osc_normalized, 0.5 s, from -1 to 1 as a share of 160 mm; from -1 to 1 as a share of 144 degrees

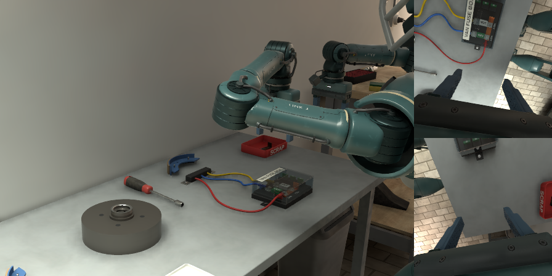R 390 -218 191, 0 0 -100, 100 1 0, 80. L 375 119 226, 0 -1 -100, -100 -1 0, 80. Base. Camera -335 1279 652, 60 -74 -31, -77 -63 2

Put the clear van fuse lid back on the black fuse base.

[0.000, 0.000, 0.000, 0.000, 0.000, 0.000, -0.45, -0.004, 0.008, 0.009, 0.000, 0.000, 0.000, -0.46, 0.000, 0.000, 0.000]
